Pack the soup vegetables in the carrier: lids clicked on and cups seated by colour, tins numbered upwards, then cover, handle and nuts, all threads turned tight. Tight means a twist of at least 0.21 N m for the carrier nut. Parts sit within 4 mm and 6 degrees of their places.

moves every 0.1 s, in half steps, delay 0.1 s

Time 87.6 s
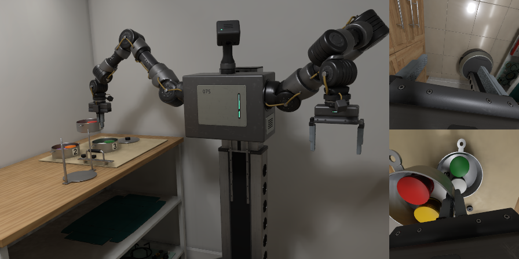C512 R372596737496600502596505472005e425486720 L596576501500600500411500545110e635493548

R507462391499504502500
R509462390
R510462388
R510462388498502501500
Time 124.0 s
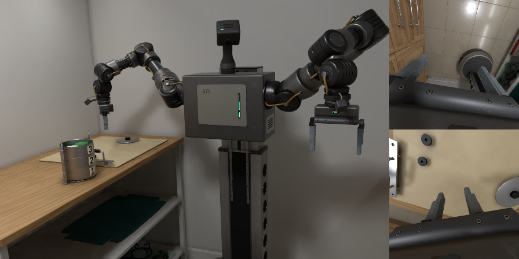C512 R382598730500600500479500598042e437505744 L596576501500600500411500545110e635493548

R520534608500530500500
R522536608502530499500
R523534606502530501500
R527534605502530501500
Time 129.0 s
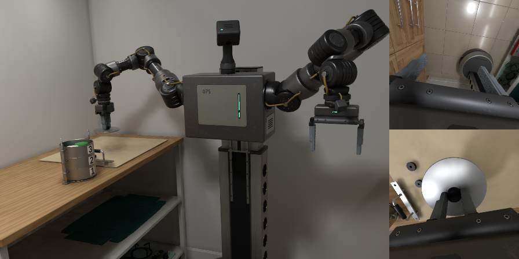C512 R381597728500600501534499594029e436508746 L596576501500600500411500545110e635493548

R481456397
R483458397
R484456399e462468448
R486458398e465458439
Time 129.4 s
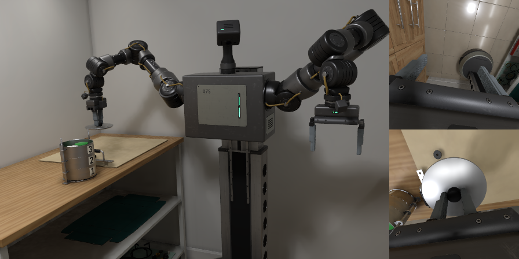C512 R377587706500600501534499594029e428501736 L596576501500600500411500545110e635493548

R485458396e463464439
R486462392e458478441
R488470391e456486441
R490478391e454490435
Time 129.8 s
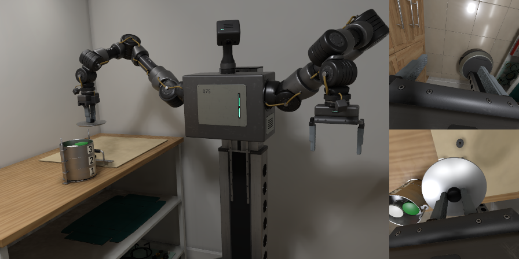C512 R374579685500600501534499594029e420494724 L596576501500600500411500545110e635493548

R490486391e455492431
R492492389e456492425
R494496388e458492420
R494498388e464492416
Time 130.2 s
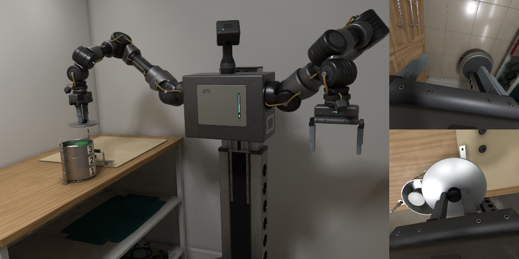C512 R372576662501600501534499594029e410492709 L596576501500600500411500545110e635493548

R496500398e473492420
R497500410
R498502436
R499504465
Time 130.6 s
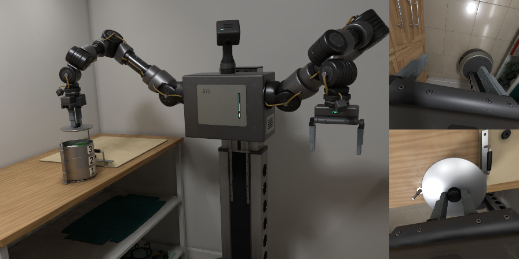C512 R371576640501600501534499594029e404490691 L595576501500600500411500545110e635493548

R499504488
R499500498
hold
hold
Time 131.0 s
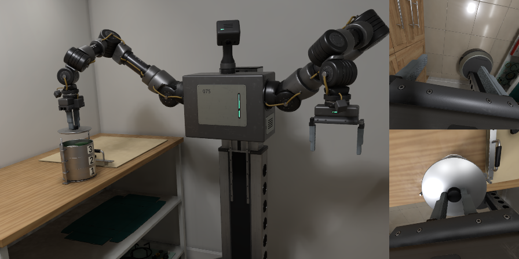C512 R371577636500600500534500594029e402490687 L596576501500600500411500545110e635493548

R500510500
R500524500
R498544501
R498554501
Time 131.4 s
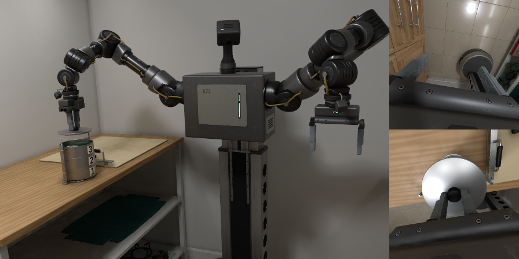C512 R371579635500600500534500594029e402491687 L596576501500600500411500545110e635493548

R501550502
R500536500
R502522499
R502516499
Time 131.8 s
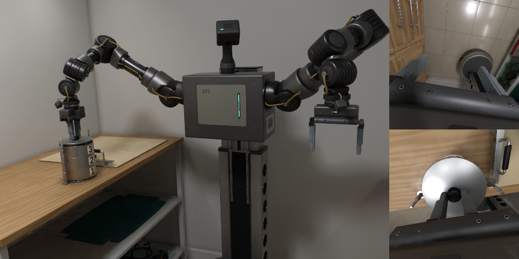C512 R370589636500600500534500594029e398497687 L595576501500600500411500545110e635493548

hold
hold
hold
R500500500
hold
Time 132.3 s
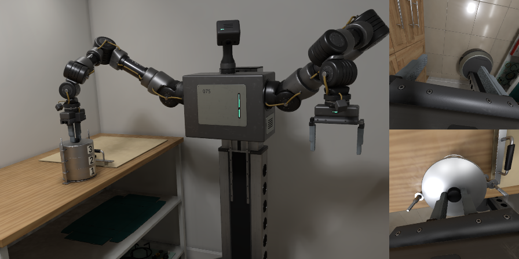C512 R370591636500600500534500594029e397498687 L596576501500600500411500545110e635493548

R500502500
hold
hold
R500500500
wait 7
R500500500500500500513
hold
hold
hold
hold
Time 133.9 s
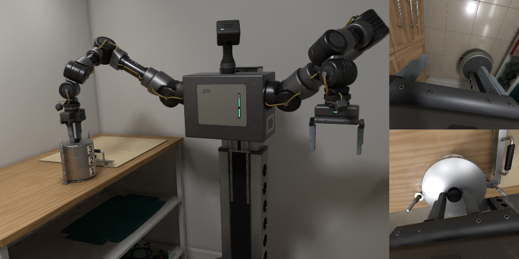C512 R370591636500600500534500594042e397498687 L596576501500600500411500545110e635493548

hold
R500496500
R500486500
R501472502
R498454507
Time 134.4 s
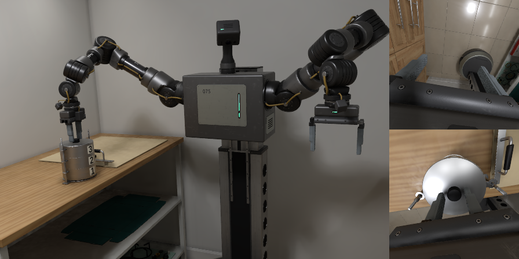C512 R370589636500600500534500594042e397497687 L595576501500600500411500545110e635493548

R494446518500502500500
R488458542
R485480568500502500494
R488500590500502500500
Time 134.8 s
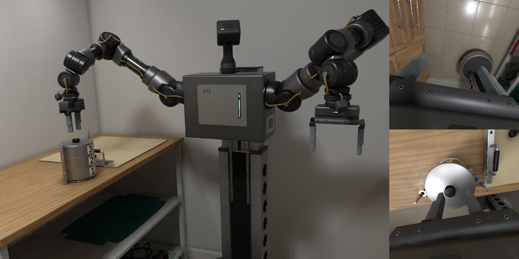C512 R369580641500600500535500594042e401493691 L596576501500600500411500545110e635493548

R498512602500502500500
R515524604500502500500
R527536596500502500500
R537552585502502501500
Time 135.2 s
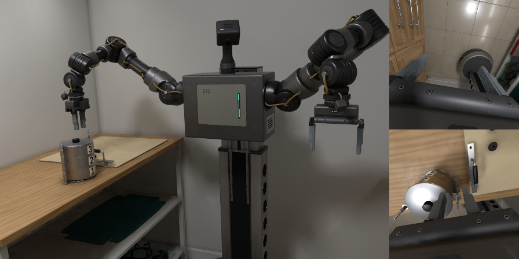C512 R370584662500600499536501593036e405497708 L595576501500600500411500545110e635493548

R539568570502502501500
R533578549502502499500
R524576529
R512560513
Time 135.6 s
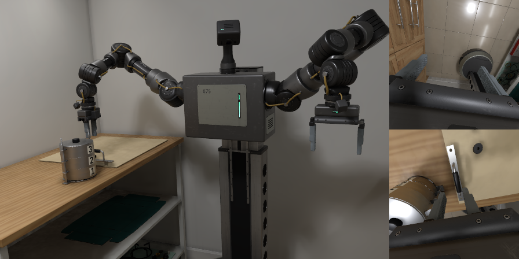C512 R377598675500600500537500593036e409504722 L596576501500600500411500545110e635493548

R503540505
R500520500
hold
hold
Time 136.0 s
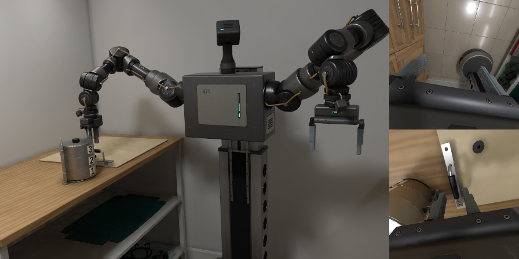C512 R378605676500600500537500593036e407509723 L596576501500600500411500545110e635493548

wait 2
R500510500
R501522502
R501538502
R500546500
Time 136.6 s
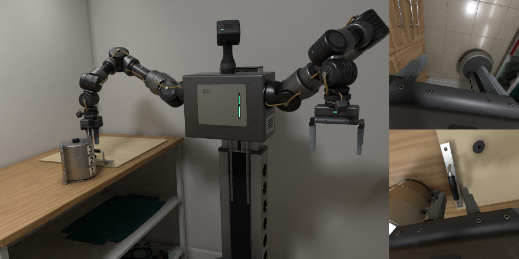C512 R378607676500600500537500593036e407510723 L596576501500600500411500545110e635493548

R500540500
R500528500
R500514500
R500508500
